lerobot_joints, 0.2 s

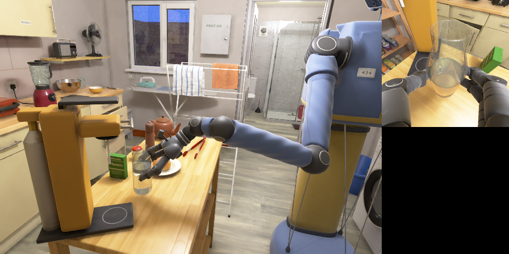R joints 41 2 59 94 44 -50 30, 702 -924 125, 39 -69 -62, -88 -48 -1, 62, tips 0 -42 176, 15 41 178, -15 43 178. Torso joints 831. Camera 1389 -587 572, -92 -21 -34, -24 97 3
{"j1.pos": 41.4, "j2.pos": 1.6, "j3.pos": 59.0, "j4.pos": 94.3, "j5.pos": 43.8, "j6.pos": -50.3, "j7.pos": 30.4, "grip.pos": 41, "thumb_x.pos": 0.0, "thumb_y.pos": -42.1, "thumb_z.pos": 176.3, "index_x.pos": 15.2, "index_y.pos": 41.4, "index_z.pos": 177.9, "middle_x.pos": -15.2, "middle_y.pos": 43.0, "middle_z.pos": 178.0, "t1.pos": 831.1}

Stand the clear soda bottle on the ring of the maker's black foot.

{"j1.pos": 42.0, "j2.pos": 2.0, "j3.pos": 58.8, "j4.pos": 92.9, "j5.pos": 43.6, "j6.pos": -49.6, "j7.pos": 30.9, "grip.pos": 31, "thumb_x.pos": 0.0, "thumb_y.pos": -19.6, "thumb_z.pos": 170.6, "index_x.pos": 15.2, "index_y.pos": 23.6, "index_z.pos": 174.1, "middle_x.pos": -15.2, "middle_y.pos": 26.1, "middle_z.pos": 175.0, "t1.pos": 831.3}
